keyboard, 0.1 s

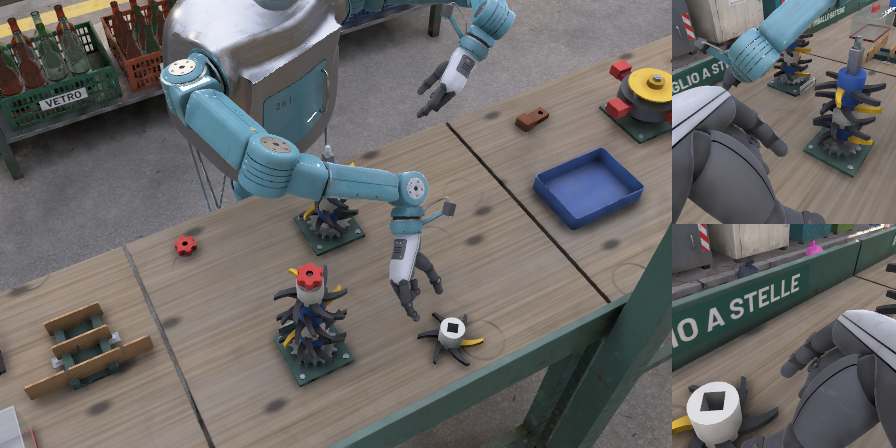R 172 1196 782, 49 79 -38, -61 0 -79, 42, tips 15 8 125, 15 86 125, 6 43 74. L 182 1049 1196, -62 78 5, 9 0 100, 38, tips 15 -10 124, 15 -83 125, 6 -43 74. Base. Camera 1274, 0 77 63, 100 0 0

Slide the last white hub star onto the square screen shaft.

-
